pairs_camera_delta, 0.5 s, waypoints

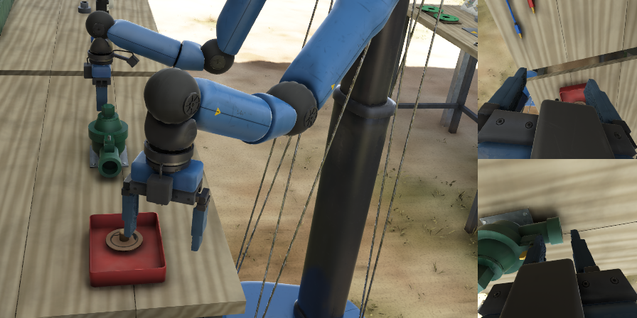R -385 -158 1680, -9 87 48, -21 -49 85, 42. L -114 112 906, -11 88 46, -98 -18 12, 94. Camera 810, 9 -87 -48

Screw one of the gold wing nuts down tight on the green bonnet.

R: position x=+40 y=+15 z=-20 rotation rx=+0.2 ry=-0.4 rz=-0.2 grip=-1 | L: position x=+1 y=-1 z=+0 rotation rx=-0.2 ry=+0.1 rz=+0.0
